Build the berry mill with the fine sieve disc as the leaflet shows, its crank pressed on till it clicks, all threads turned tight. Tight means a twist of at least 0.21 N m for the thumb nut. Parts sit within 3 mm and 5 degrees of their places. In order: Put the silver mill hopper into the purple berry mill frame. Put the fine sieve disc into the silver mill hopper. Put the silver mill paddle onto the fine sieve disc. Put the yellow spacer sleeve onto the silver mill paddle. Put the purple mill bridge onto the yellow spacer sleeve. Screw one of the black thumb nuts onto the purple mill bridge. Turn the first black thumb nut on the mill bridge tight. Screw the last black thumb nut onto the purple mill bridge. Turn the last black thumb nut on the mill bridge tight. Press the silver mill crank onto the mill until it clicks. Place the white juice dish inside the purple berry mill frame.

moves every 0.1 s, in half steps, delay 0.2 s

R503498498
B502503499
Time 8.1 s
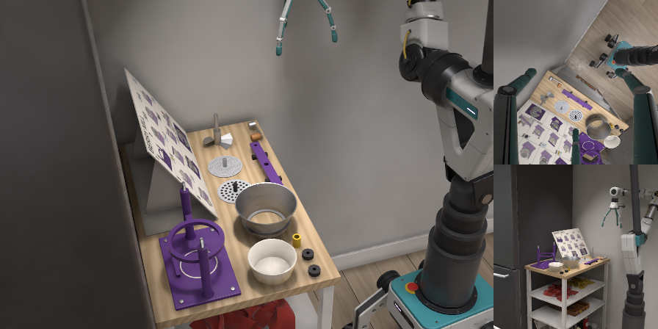C538 R527691635500600500538500407175t500404700i583548700m417548700e607628676

B507512497
B514525495
B521538493
R508492484 B527547490
R507492487 B531553489
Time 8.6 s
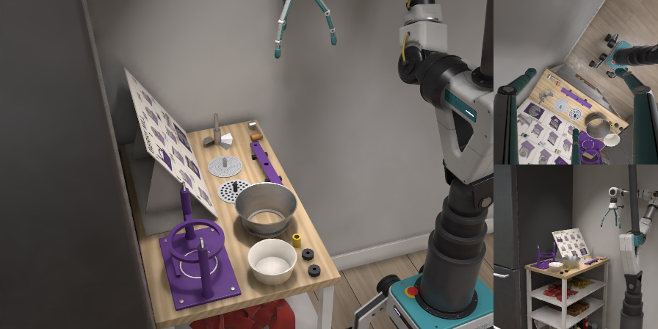C538 R526692628501600499537499407175t500404700i583548700m417548700e607627665

B532555488
B532553489
B530549489
B526543491
B520534493
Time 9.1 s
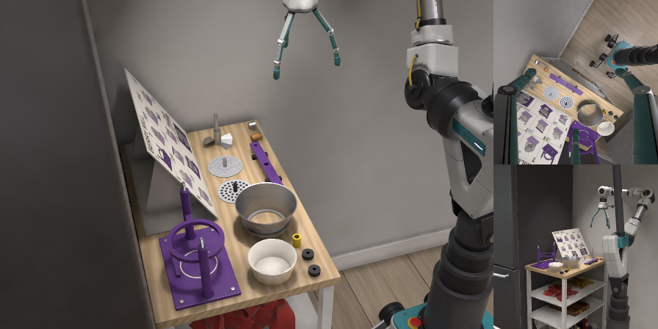C538 R524691596500600500533500405175t500404700i583548700m417548700e606628635

B514523495
hold
hold
hold
hold
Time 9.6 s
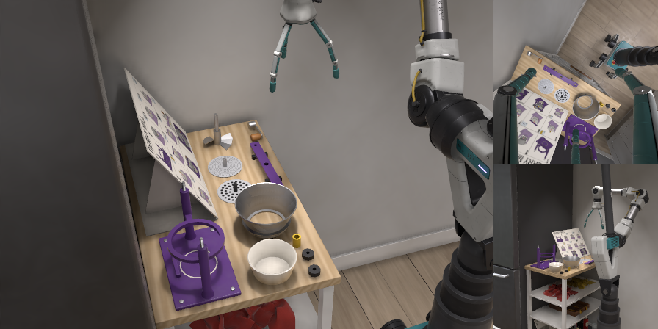C538 R523691589500600500531500405175t500404700i583548700m417548700e605629625

hold
hold
hold
hold
hold
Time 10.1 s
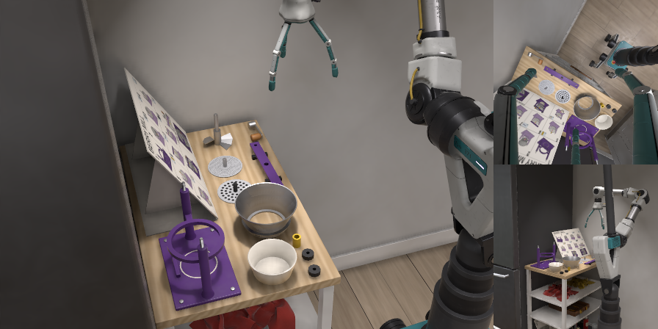C538 R523691590500600500531500405175t500404700i583548700m417548700e605628625

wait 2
R504496499
R504488499e499496506
R504478499e501486504
R506468498e501472504
R506458498e502460506
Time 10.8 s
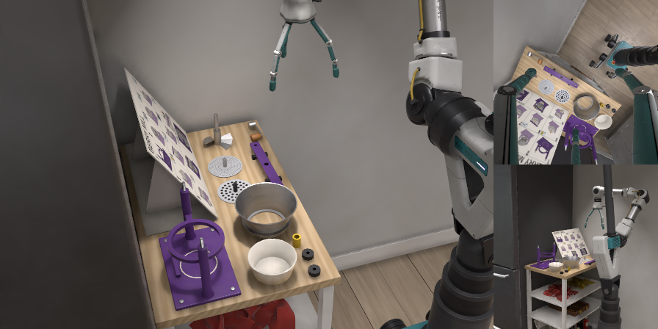C538 R523690590500600500531500405175t500404700i583548700m417548700e606627625

R506448498e502450506
R504438499e501444504
R503430500e501442502
R502434499e501444502
R503440498e500446503
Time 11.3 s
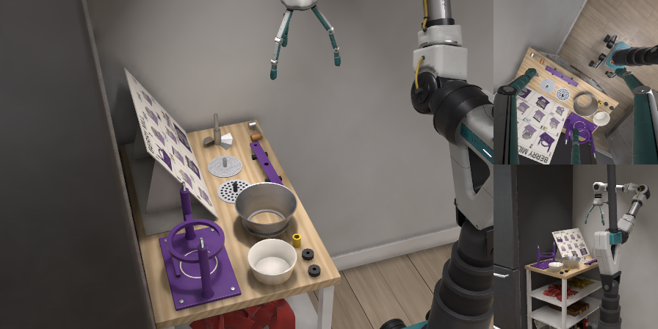C538 R524680590500600500532500405175t500404700i583548700m417548700e606616625

R503446498e499448506
R502444499e499448506
R500444497e499448506
R502446496e499448506
R502446496e499448506
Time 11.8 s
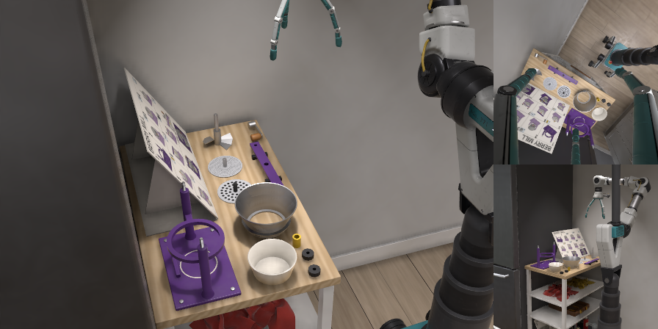C538 R523667590500600500531500405175t500404700i583548700m417548700e606604624

R503448498e499448506
R502444499e499448506
R502442499e500448503
R503444498e498450504
R503448498e499452506
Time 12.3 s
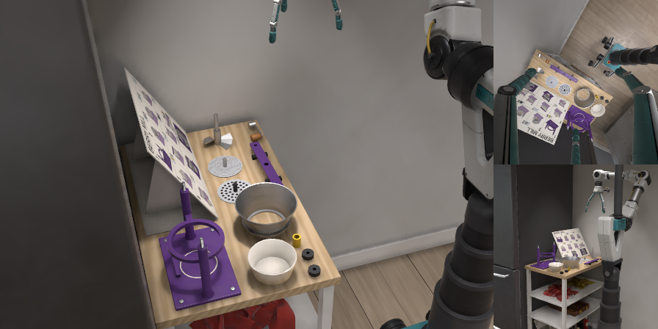C538 R523655590500600500532500405175t500404700i583548700m417548700e606592624

R503450498e498452507
R502448499e498452507
R503446498e499450506
R503446498e499450506
R503444498e498450504
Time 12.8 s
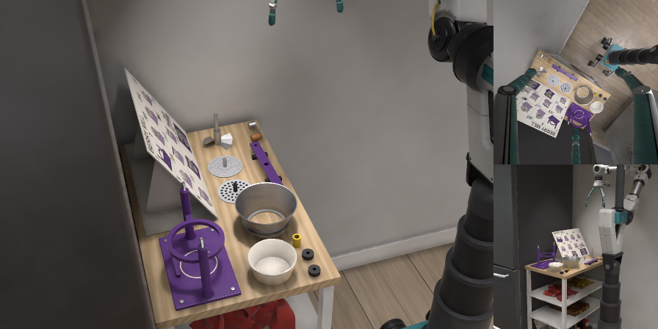C538 R523646590500600500531500405175t500404700i583548700m417548700e606580624

R503446498e498452504
R503446498e498452504
R503446498e499452506
R503448498e498452507
R503448498e498452507
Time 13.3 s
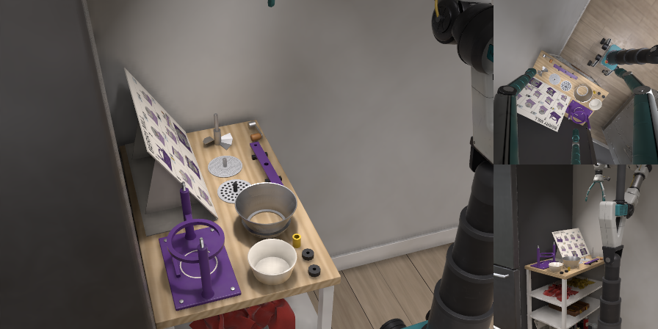C538 R523634590500600500531500405175t500404700i583548700m417548700e606569623

R503452498e498452507
R503458498e497454510
R503468498e499466508
R503480498e498482507
hold
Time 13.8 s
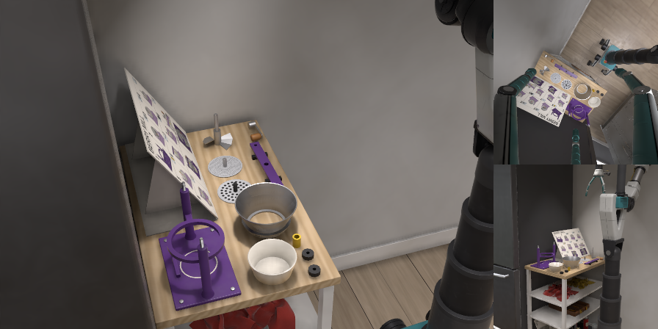C538 R523624590500600500531500405175t500404700i583548700m417548700e606558624

hold
hold
R499530511498478504500t500505500i495497500m505497500e478550560
R490568523498454507500t500511500i491495500m509495500e461602609
R482610532497430512500t500512500i490494500m510494500e454638633
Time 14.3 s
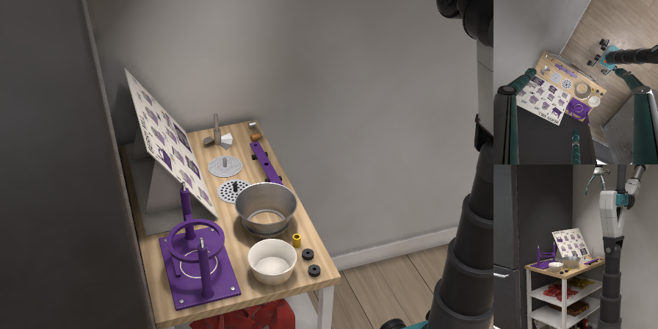C538 R523624590500600500534500406175t500405700i582547700m418547700e605558625

R477632533498416517500t500511500i491495500m509495500
R481644515499408518500t500511500i490495500m510495500
R488648497503404520500t500511500i491495500m509495500
R494648479506404521500t500511500i491494500m509494500
R496646465507406522500t500511500i491494500m509494500
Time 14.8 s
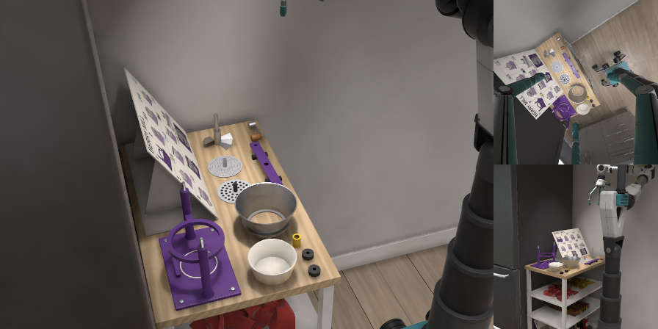C538 R517655595489599495585507447134t500427700i564537700m436537700e598587649

R498644456509408521500t500511500i490494500m510494500
R501642449510410523500t500511500i490495500m510495500
R504640441513410523500t500511500i490495500m510495500
R507638434513412523500t500511500i490494500m510494500
R510634429516416523500t500511500i490494500m510494500e460554504
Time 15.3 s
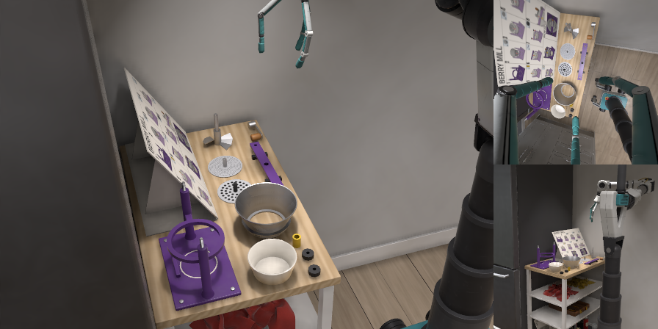C538 R516687585478597491596523513098t500446700i548528700m452528700e592608657

R509634424516418523500t500512500i490494500m510494500e449566499
R512632422517420525500t500512500i490494500m510494500
R514630418518420524500t500512500i489494500m511494500
R517630418520422525500t500512500i489494500m511494500
R517628418521424527500t500513500i489494500m511494500
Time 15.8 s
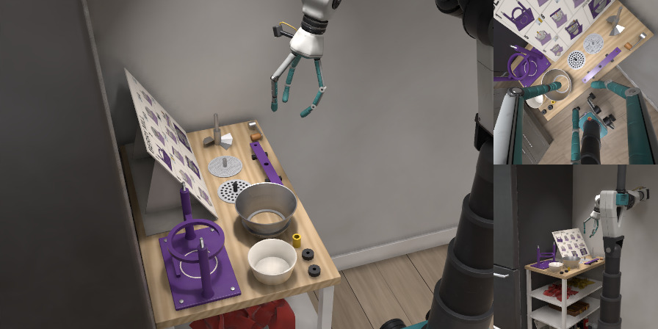C538 R517716569469594487566532568060t500465700i532518700m468518700e579628657

R517626418521428527500t500506500i490494500m510494500
R520620421523430526500t500505500i495497500m505497500
R517606431521440524500t500505499i496498499m504498499
R515584445518452519500t500512497i488493496m512493496
R510554464513470513500t500499500i499500500m501499500
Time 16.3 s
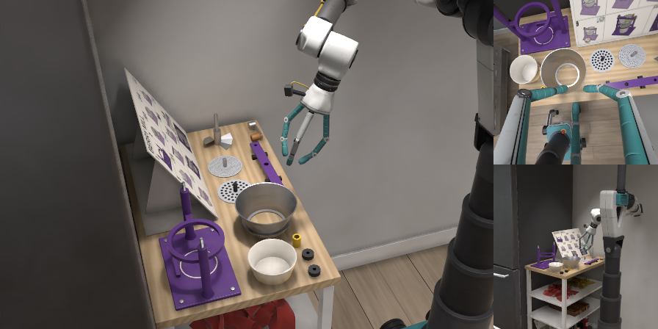C538 R519739554461590483522527594035t500477700i521512700m479512700e572659650

R508528481508484507500t500496501
hold
hold
Ri501500500m499501500
hold
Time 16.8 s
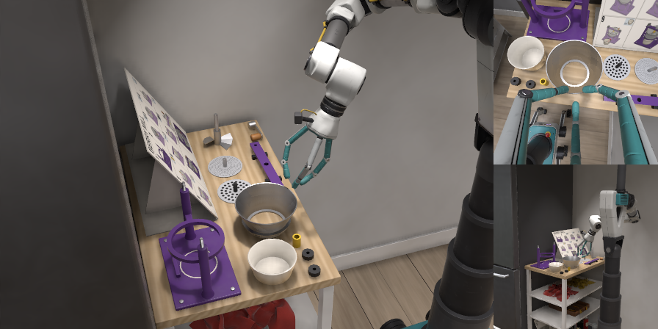C538 R520747550458589483507522597034t500477699i520512700m480512700e571667647

hold
hold
hold
R505494496
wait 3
R498518494
R491538492
R486558488
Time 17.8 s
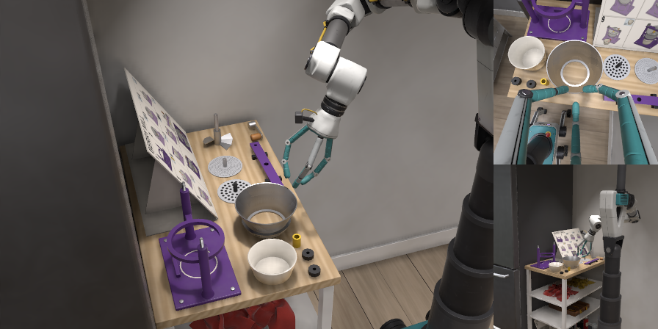C538 R520746550458589483507522597034t500477699i520512700m480512700e571667647

R485562487498498501500
R486558488
R490546490
R496528495500500500500
R499512496
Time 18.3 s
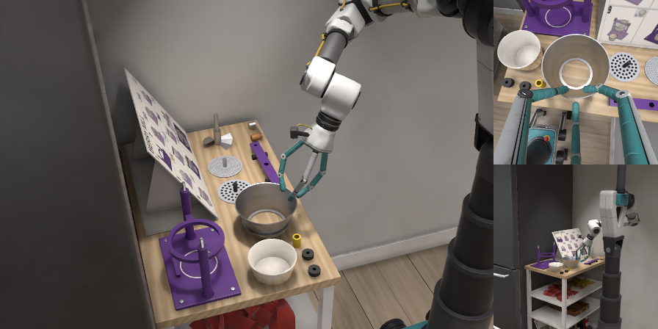C538 R517758547458589482506523597034t500477699i520512700m480512700e571675644

hold
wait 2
Rt500503500i498499500m502498500
Rt500505500i496497500m504497500
Rt500505500i496497500m504497500
Rt500505500i496498500m505498500
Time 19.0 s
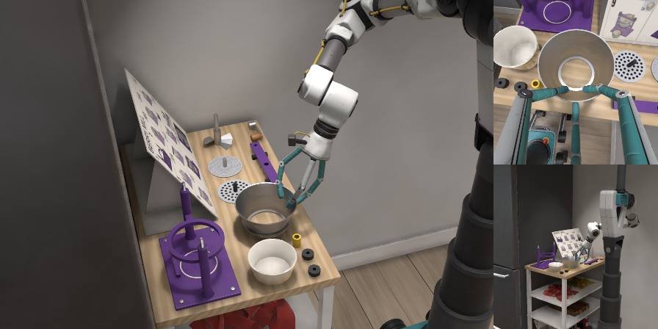C538 R516761547458589482507523597031t500479699i519511699m481511699e571676643

Rt500505500i495498500m505498500
Rt500505500i496498500m504498500
Rt500505500i496497500m504497500
Rt500505500i496497500m504497500
Rt500505500i496498500m504497500
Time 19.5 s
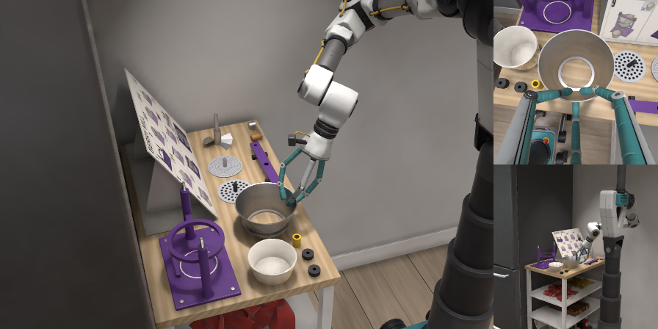C538 R516761547458589482507523597014t500488699i512507699m488507699e571676643

Rt500505500i496498500m505498500
Rt500505500i496498500m501500500
Rt500505500i496498500
Rt500499500i495497500m499500499
Rt500506497i492495496m510494496
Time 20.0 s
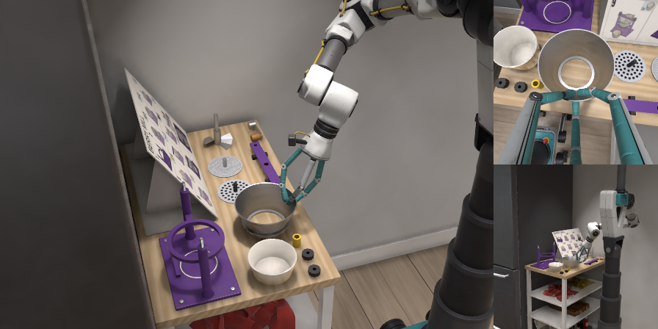C538 R516761547458589482507523597003t500494700i506503700m490505700e571676643

Rt500518492i479488489m524486489
Rt500524489i472484483m531482484
R502492499t500527487i468482481m534480481
R498460494t500528486i465480479m536479479
R490424487t500529486i465480478m537478478
R471398472498500504500t500529485i464479477m537477477
R454390457498498507500t500530485i463478476m538476477
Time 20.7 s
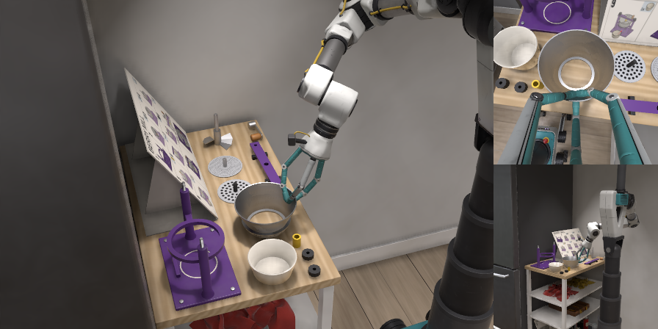C538 R516758547458589482507523597000t500497698i504503699m494505699e570675643

R436398441495498509500t500534482i458477472m541473473
R427408433496496511500t500537479i455474467m545471468
R419420426494498512500t500538478i453474466m547471467
R414430423494498515500
R410440421494498515500
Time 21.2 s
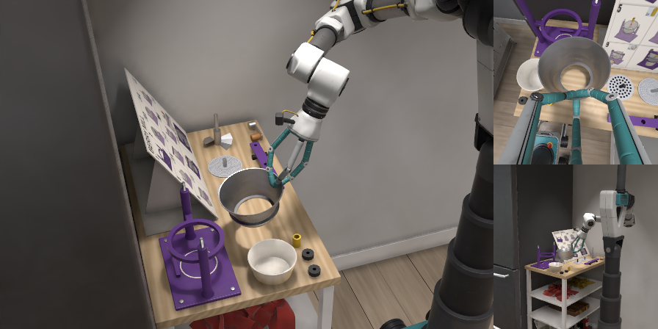C538 R503737537455587479504525597000t500497698i504502699m494505698e561678635

R407450417494496515500t500537479
R405474417494496515500
R410500418494498512500
R432532439495498509500
R459552461
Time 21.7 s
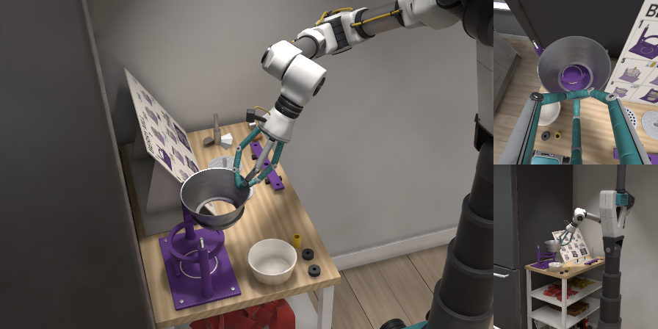C538 R480728518447581475499530596000t500498698i504502699m495506698e549685618

R482548484
R496530495498500504500
hold
hold
hold
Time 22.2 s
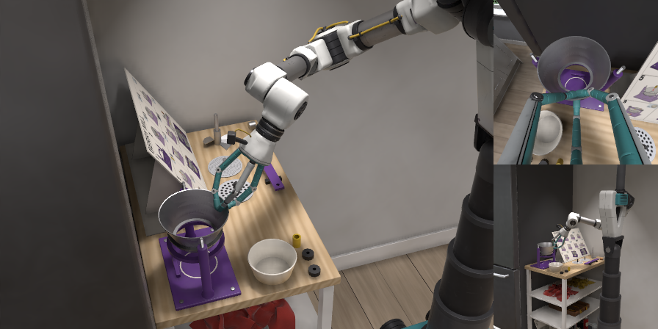C538 R474736513445579473498531595000t500498698i504502699m495506698e549689614

hold
R503498500497500502500
R500502503491500502500
R499506506488500501500
R499508506
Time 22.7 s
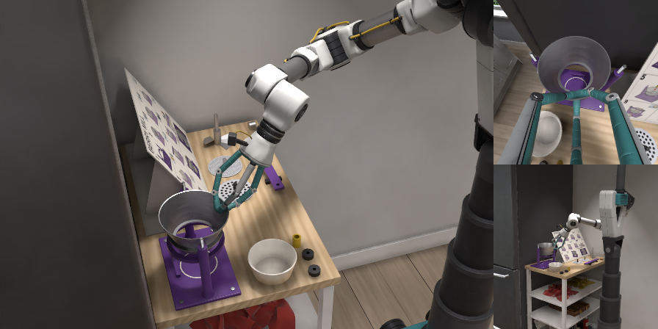C538 R474736513445578472498533595000t500498698i504502699m495506698e550689615

R502508503
R506506501
R508504501500500500500
R507502499500500497500
R506502498
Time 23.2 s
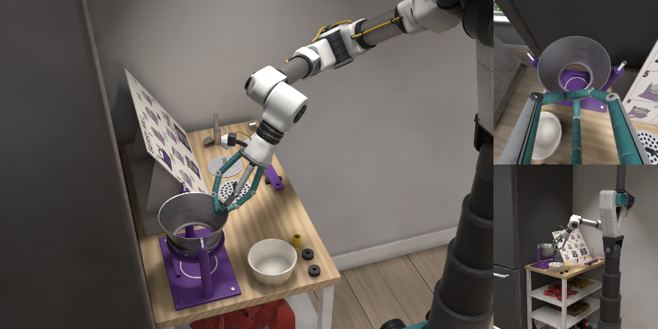C538 R474739514445577469498536593000t500498698i504502699m495506698e552689617

R502504496502500496500
R500506497
R498504497503500498500
R499504498503500498500
R499504496
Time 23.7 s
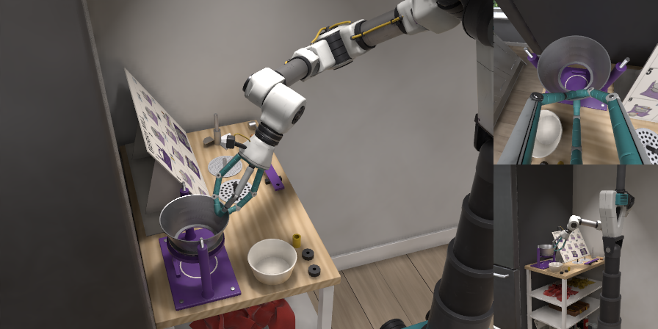C538 R474740514447580470499534594000t500498697i504502699m495506698e551690616

R500508497
R500508497500500500500
R502510499
R503510498
R504512499m546470468
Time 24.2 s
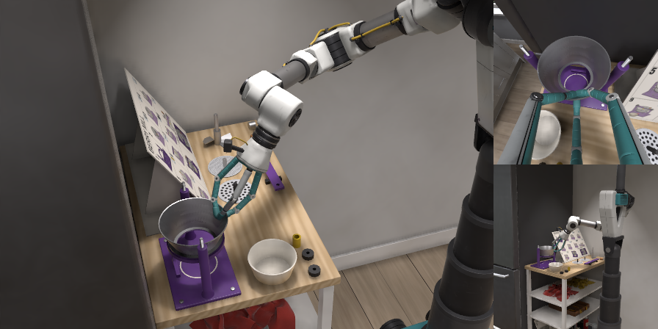C538 R473742514448580471499534594000t500498698i504502699m495506698e551690614

R503496498
Rm545469468
hold
hold
hold
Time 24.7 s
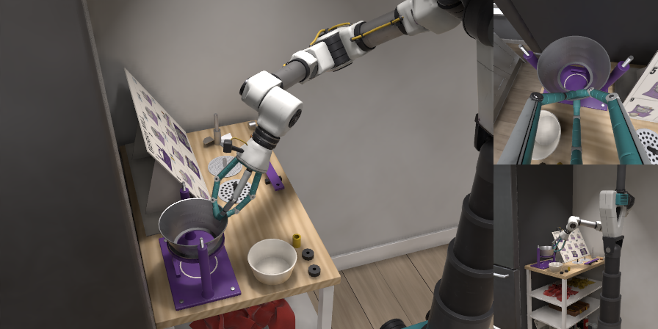C538 R473742514448581471500534594000t500498698i504502699m495506698e551690614

hold
R503498498500500500500t500523489i470483483m529480484
Rt500504498i494497498m505496498
R502496496t500499500i501500500m499500500
R501496494t500499500i501501500m499501500
R499496496t500499500i501501500m499501500
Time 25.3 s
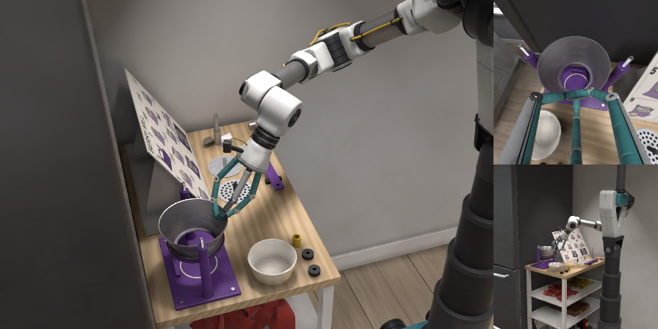C538 R473742514449581471500534594001t500496698i506502699m493506699e550690614

Rt500498500i501501500m499500500
Rt500492500i506504500m494502500
Rt500486501i511507500m487505500
Rt500485501i512507500m484506500
Rt500490501m492503501
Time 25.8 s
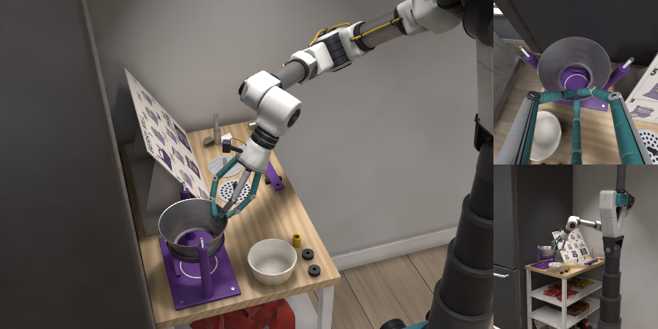C538 R473742513448581471500534594018t500486698i513507700m486510699e550690614

Ri504502500m499500500
R508478501t500502500i498499500m504498500
R519444508m504498500
R525418532502500499500m504498500
R526414569501504494500t500506498i492495497m508495498
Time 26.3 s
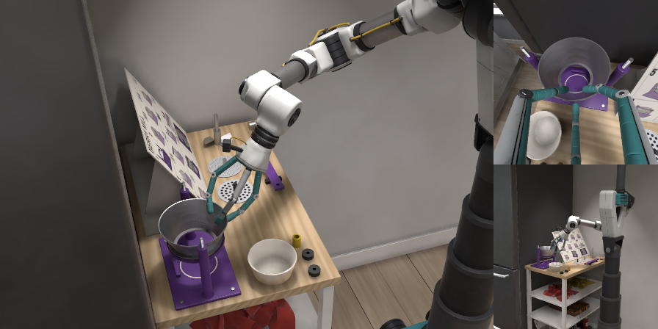C538 R474739513448581471499534594031t500479699i518511700m480512699e550689615

R519436605505514486500t500500501i500501500m501499500
R510468629510524480500t500499501i502501501
R502500638514534479500
R494522639515542486500
R493534640512548493500
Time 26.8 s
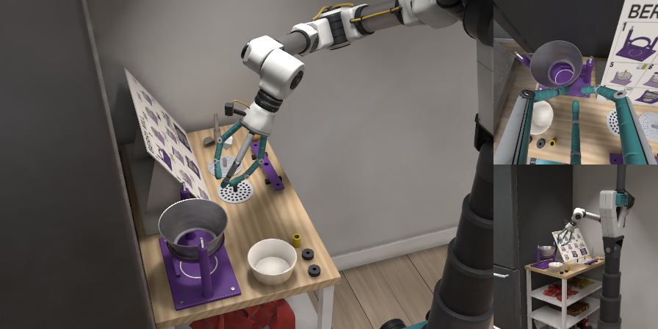C538 R477728535453586480513530595028t500480700i517510700m483510699e553678627

R490540640506550498500
R490546640500550497500
R487550639493548491500
R484552639489546476500
R478554641487546457500
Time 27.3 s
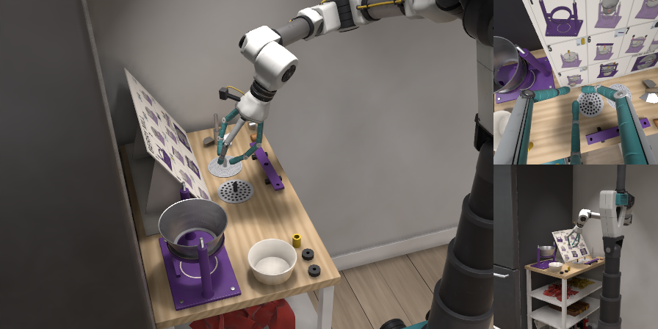C538 R475739570455590499550525583028t500480700i518510700m482510699e561672639

R475560637488542443500
R473566631491538436500
R480570607494530444500
R489568580498520461500
R497556548501512479500
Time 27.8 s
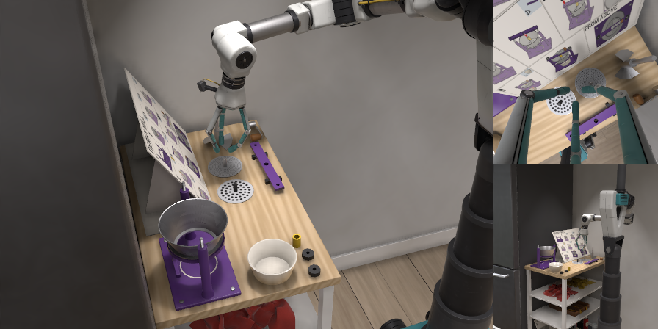C538 R472752596491600500576507564028t500480700i518510700m482510699e559672637

R501534524
R503516510
R503502500501500502500
hold
R503496498
